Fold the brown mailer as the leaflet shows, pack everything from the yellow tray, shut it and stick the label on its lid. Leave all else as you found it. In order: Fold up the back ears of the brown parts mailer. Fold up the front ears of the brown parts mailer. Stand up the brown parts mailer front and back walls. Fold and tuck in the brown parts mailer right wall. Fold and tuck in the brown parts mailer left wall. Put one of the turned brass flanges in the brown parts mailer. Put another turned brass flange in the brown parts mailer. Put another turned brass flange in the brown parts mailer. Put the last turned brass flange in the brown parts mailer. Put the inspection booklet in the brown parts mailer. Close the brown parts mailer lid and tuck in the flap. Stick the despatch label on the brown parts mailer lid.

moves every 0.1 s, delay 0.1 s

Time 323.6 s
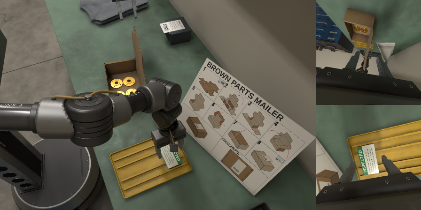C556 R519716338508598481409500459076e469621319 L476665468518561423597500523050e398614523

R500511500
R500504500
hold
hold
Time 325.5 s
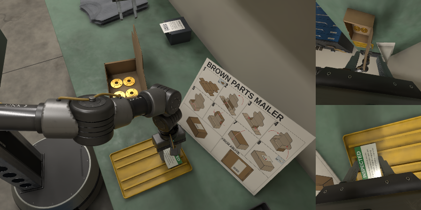C556 R519722338508598481409500459057e469626321 L476666468518561423597500523050e398614523

R486459510499484498500e502462478
R476458515499475498500
R472461518499471498500
R471468520498470498500
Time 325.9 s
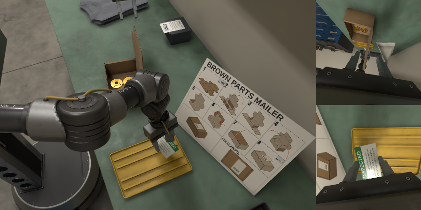C556 R512705343517597483423502436057e469612312 L476665468518561423597500523050e398614523

R471478521498469498500
R471488521498468498500
R471495520498468498500
R470498521499469497500e498491497
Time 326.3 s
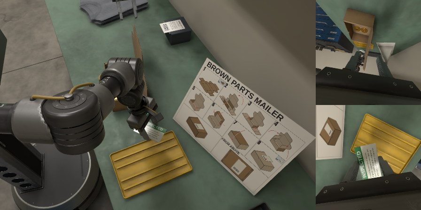C556 R500697352526596491459502409057e468603307 L476666468518561423597500523050e398614523

R470500522499470497500
R471500524499471498500
R474499530499475498500
R476500536499479498500
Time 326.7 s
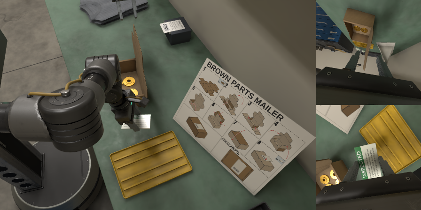C556 R488696361532595502502501400057e467600307 L476665468518561423597500523050e398614523

R478500543499485499500
R481500549500489499500
R483500555500494499500e498499554
R485500559e494499561
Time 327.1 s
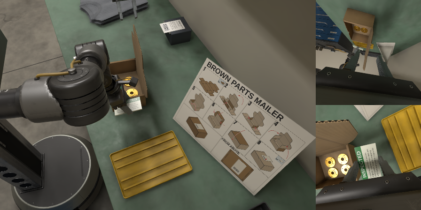C556 R479696380533594508523500403057e468601321 L476665468518561423597500523050e398614523

R486500561
R486501561
R488503557
R489508550
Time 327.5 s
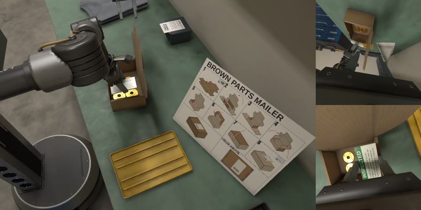C556 R473697406533594508523500403057e464602347 L476666468518561423597500523050e398614523

R492521535
R496533520
R499542507
R500543501e497529507
